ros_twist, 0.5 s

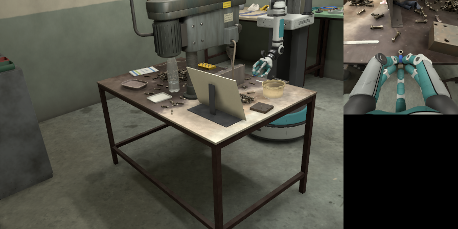R 583 243 2, 86 0 -51, -42 -59 -69, 24, tips 0 -20 147, 19 -6 147, 12 16 147, -11 16 147, -19 -6 147. Base. Camera 2238 1587 728, -51 -75 -42, -79 60 -9

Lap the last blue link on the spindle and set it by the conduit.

twist: {linear: {x: 0.000, y: 0.000, z: 0.000}, angular: {x: 0.00, y: 0.00, z: 0.00}}
gripper: {position: 0.000}
thumb: {thumb_x: 0.000, thumb_y: 0.007, thumb_z: -0.002}
index: {index_x: -0.006, index_y: 0.002, index_z: -0.001}
middle: {middle_x: -0.012, middle_y: -0.016, middle_z: -0.001}
ring: {ring_x: 0.011, ring_y: -0.016, ring_z: -0.001}
little: {little_x: 0.019, little_y: 0.007, little_z: -0.002}
cmd_vel: {linear: {x: 0.000, y: 0.000}, angular: {z: 0.000}}
